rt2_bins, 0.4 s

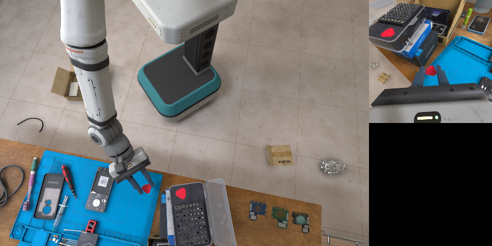R 488 573 826, 2 77 -64, 100 -3 0, 30. Camera 389 642 1514, -17 -25 -95, -83 55 1

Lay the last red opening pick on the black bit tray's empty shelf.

0 99 148 189 129 128 104 189
